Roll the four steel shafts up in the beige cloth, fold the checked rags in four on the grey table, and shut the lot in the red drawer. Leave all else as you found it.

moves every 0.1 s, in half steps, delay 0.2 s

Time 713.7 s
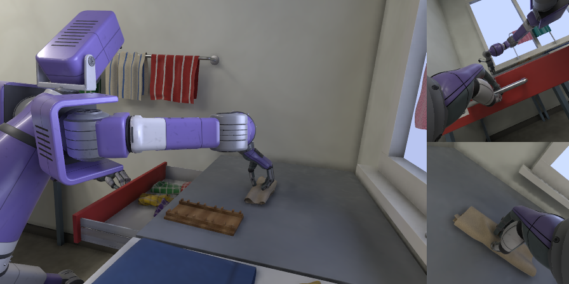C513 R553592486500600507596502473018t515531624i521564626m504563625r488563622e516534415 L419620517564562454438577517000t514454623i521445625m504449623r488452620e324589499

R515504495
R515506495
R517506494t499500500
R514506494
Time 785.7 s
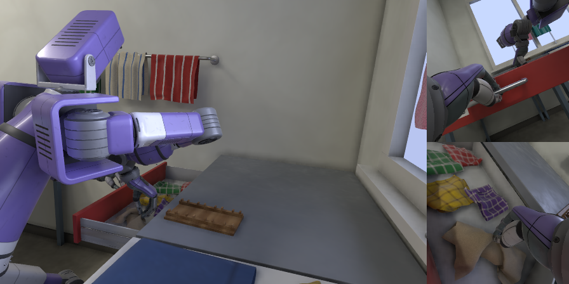C513 R450618468483598497595517528000t514547622i520559626m503556624r488554620e500537448 L419620516564562454438577518000t513455623i520445625m504449624r488452620e323589500

hold
R501500501
hold
R504502501
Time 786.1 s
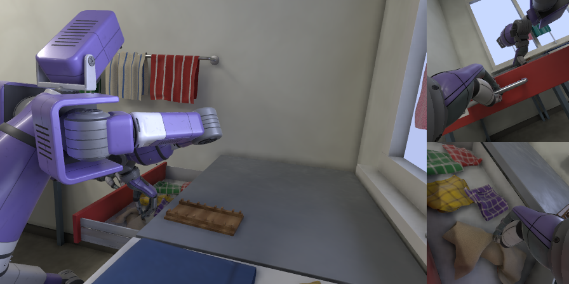C513 R450618468483598497595517528000t514547622i520559626m503556624r488554620e500537448 L419620516564562454438577518000t513455623i520445625m504449624r488452620e323589500

R504504501
R507504501
R507504501
R510504501
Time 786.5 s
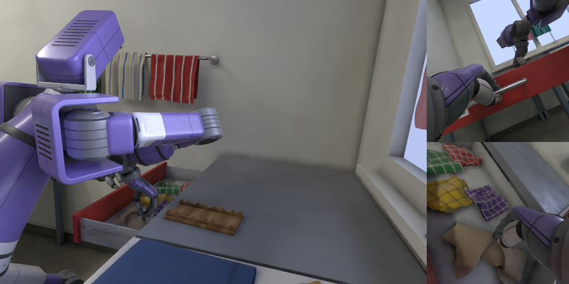C513 R451618468483598497595517528000t514547622i520559626m503556624r488554620e501537447 L419620516564562454438577518000t513455623i520445625m504449624r488452620e323589500

R509506503
R510506504
R509506503e508512489
R509504503e514520483
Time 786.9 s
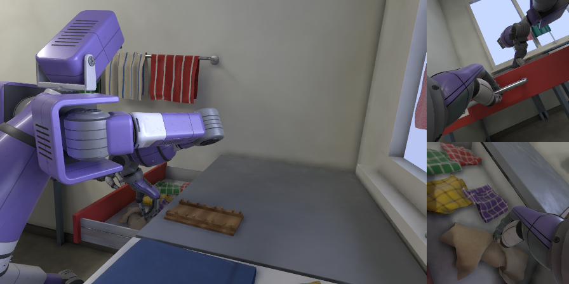C513 R453620469483598497595517528000t514547622i520559626m503556624r488554620e502537446 L419620516564562454438577518000t513455623i520445625m504449624r488452620e323589500

R509504503e514520483
R509504503
R507504501
hold
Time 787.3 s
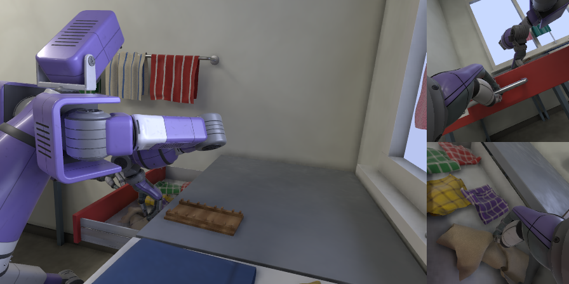C513 R455620469483598497595517528000t514547622i520559626m503556624r488554620e504540443 L419620516564562454438577518000t513455623i520445625m504449624r488452620e323589500

R503502500
hold
hold
hold
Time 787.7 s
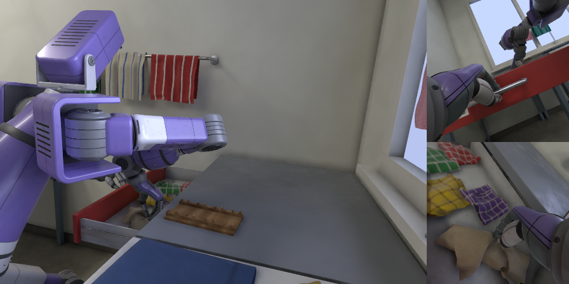C513 R456621469483598497595517528000t514547622i520559626m503556624r488554620e505540442 L419620516564562454438577518000t513455623i520445625m504449624r488452620e323589500

hold
hold
hold
hold
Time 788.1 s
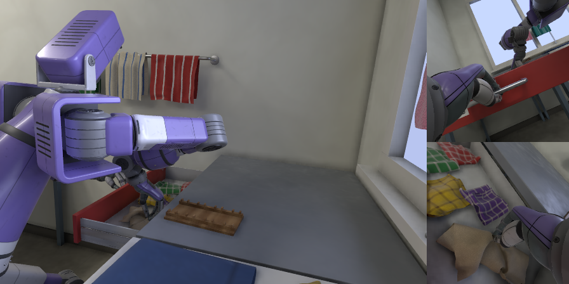C513 R456621469483598497595517528000t514547622i520559626m503556624r488554620e505540442 L419620516564562454438577518000t513455623i520445625m504449624r488452620e323589500

hold
hold
hold
hold
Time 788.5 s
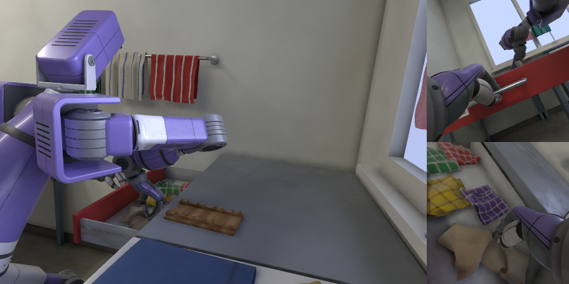C513 R456621469483598497595517528000t514547622i520559626m503556624r488554620e504540442 L419620516564562454438577518000t513455623i520445625m504449624r488452620e323589500

hold
hold
Rt504522489i500481493
Rt503511494i500488495m501499499r499504501
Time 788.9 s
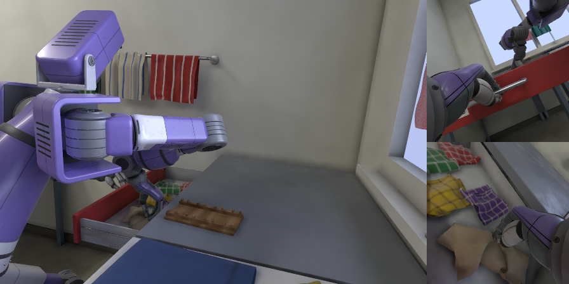C513 R456621469483598497595517528000t514547622i520559626m503556624r488554620e504540442 L419620516564562454438577518000t513455623i520445625m504449624r488452620e323589500

Rt501493500i500500498m501505500r499509501
Rt500481502i499507499m500510501r499512501
Rt500479502i500508500m500510501r500509501
Rt500485502m500506501
